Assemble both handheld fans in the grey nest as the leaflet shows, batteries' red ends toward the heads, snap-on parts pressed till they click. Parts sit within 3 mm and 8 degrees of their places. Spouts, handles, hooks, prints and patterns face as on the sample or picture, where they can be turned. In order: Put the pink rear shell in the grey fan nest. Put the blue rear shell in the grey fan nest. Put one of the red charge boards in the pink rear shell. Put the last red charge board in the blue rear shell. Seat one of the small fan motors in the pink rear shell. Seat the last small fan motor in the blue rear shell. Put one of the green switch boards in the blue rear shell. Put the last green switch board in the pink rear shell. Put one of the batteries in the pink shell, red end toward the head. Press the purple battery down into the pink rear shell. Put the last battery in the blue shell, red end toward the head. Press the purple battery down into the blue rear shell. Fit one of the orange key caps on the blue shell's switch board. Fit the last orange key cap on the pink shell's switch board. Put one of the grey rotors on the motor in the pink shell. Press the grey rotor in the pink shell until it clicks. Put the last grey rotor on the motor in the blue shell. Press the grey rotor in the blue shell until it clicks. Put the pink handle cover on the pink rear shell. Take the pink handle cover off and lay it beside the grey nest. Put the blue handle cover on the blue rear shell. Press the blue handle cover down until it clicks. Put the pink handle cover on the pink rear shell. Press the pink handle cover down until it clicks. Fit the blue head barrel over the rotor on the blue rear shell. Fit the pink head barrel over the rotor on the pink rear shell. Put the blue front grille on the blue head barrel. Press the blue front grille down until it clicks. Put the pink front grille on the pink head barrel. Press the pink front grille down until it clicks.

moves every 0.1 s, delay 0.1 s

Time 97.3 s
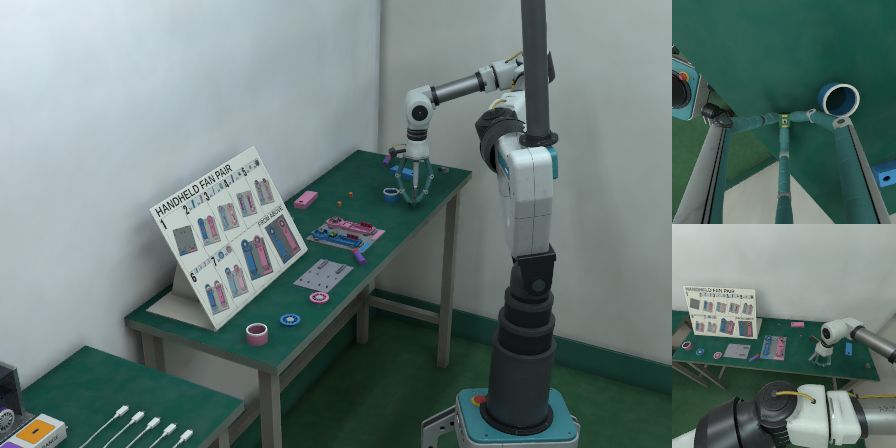C526 R556771833499600499505501600016t500486699i514508699m489507699e643671844

R456490466498483502500i494495498e456517518
R452490463497482503500m503498499e450519517
R449490461497481503500e446520516
R450489461497481504500t500504499e446520513
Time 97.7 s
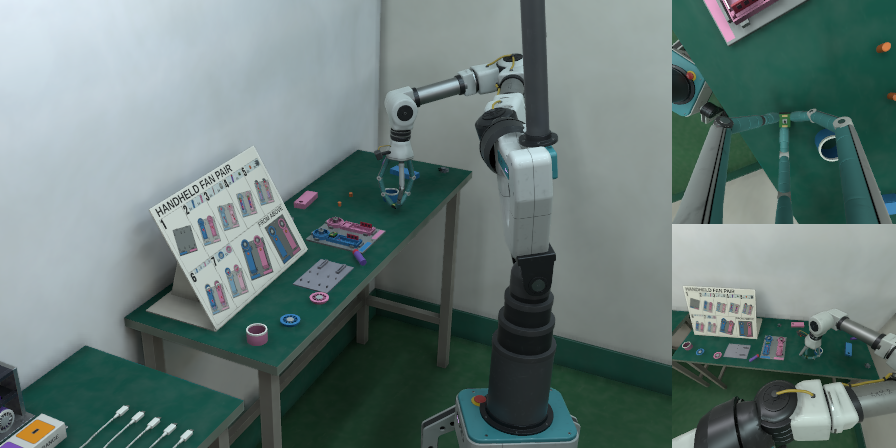C526 R540767821497600495483504599016t500486699i514508699m489507699e625678851

R450490460497481504500
R450489461498481504500m502499500
R450490461498480504500
R451490462498481505500
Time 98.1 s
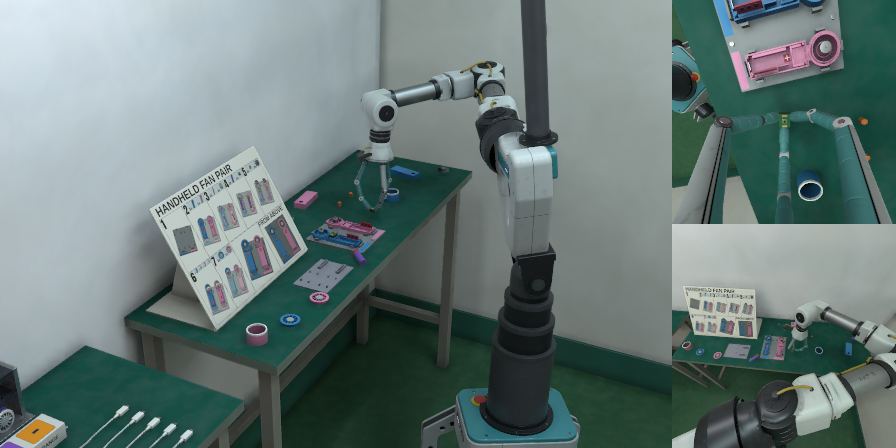C526 R523765809495600492462506592017t500486699i514508699m488507699e606684854

R455491464498482505500i495496498m502499499
R463496470498486504500
R472503477499489503500i495495498
R483508486
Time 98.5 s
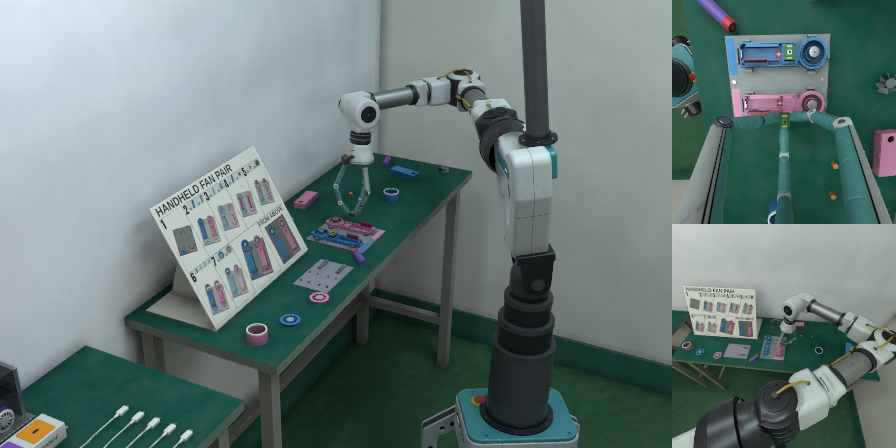C526 R509763798492599489446506584017t500486699i514508699m488507699e590689853

R492509493
R498507496500499501500
R500504498
hold
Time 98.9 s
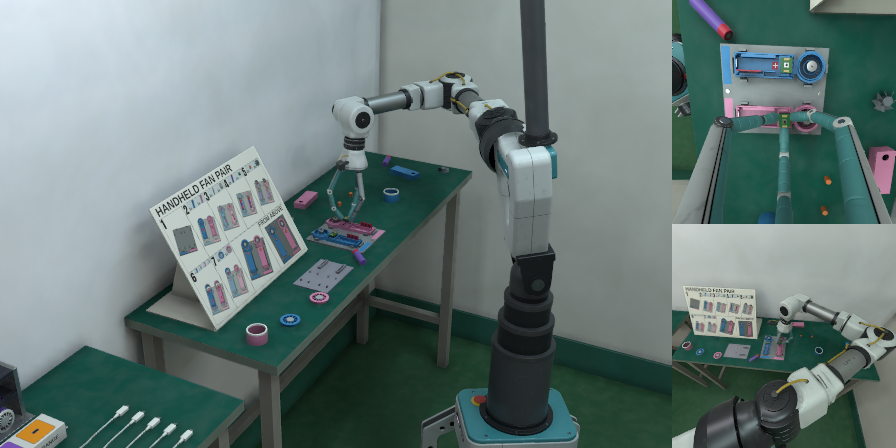C526 R507766797492599488444505583017t500486699i514508699m488507699e588691853

R501501499
hold
hold
hold
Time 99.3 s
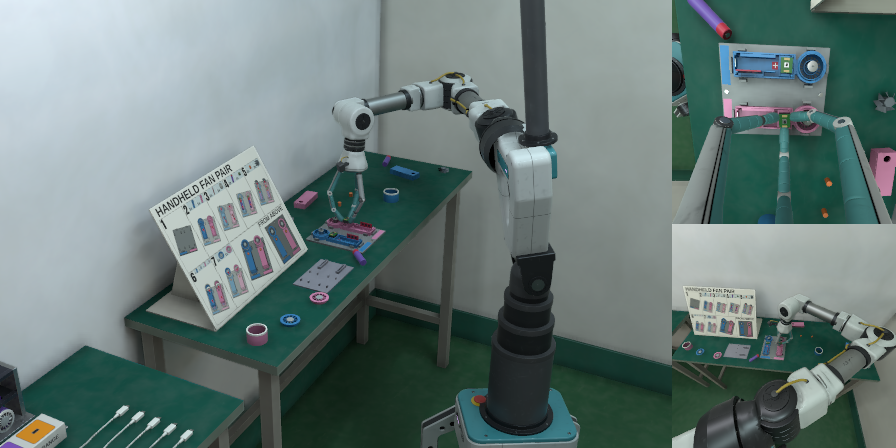C526 R507767797492599488444505583017t500486699i514508699m488507699e588691853

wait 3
R501499499501501499500
R501499500502502498500
R500500500502503497500
R500500500502504497500
R500502499502503498500
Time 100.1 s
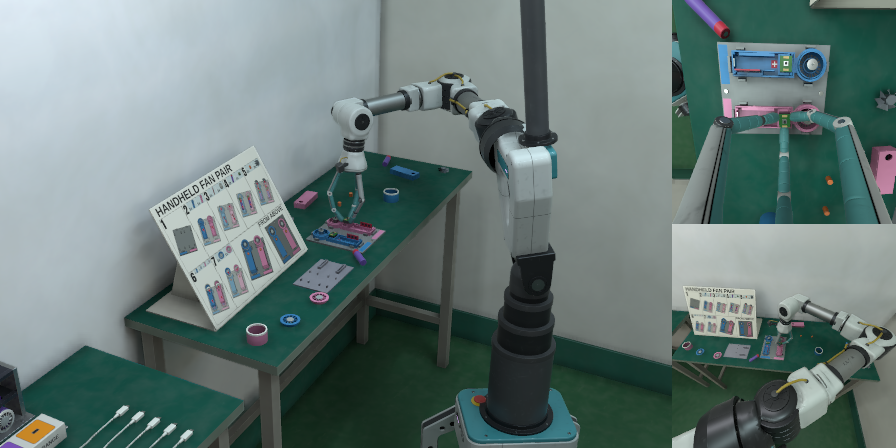C526 R507767797494599490446505584017t500486699i514508699m488507699e586691853

R501503499
hold
hold
R501500499
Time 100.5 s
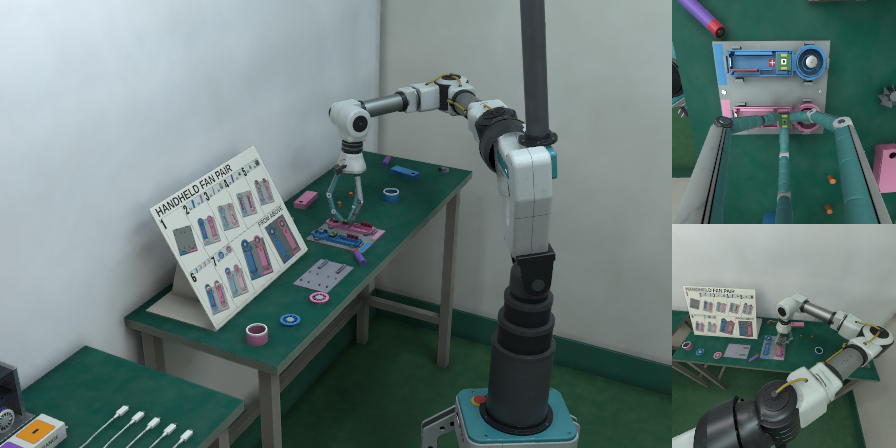C526 R507768797495600492448505585017t500486699i514508699m488507699e585692852

hold
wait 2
Rt500502499i497497499m501499500
R501498499t500499500i500500501m500500501
Ri501500500m499501500
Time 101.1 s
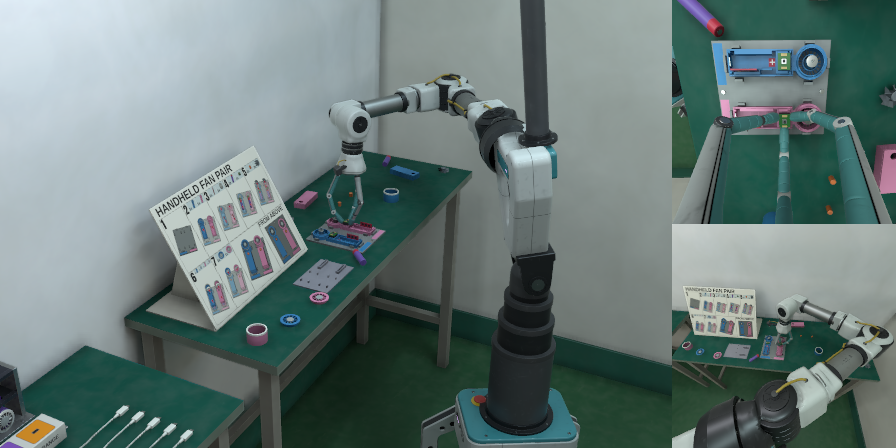C526 R507769797495600492448505585017t500485699i514509699m488507699e585692852

Rt500499500i501501500m499501500
Rt500498500i502501499m498501499
Rt500497500i503501500m497502500
Rt500496500m497502500
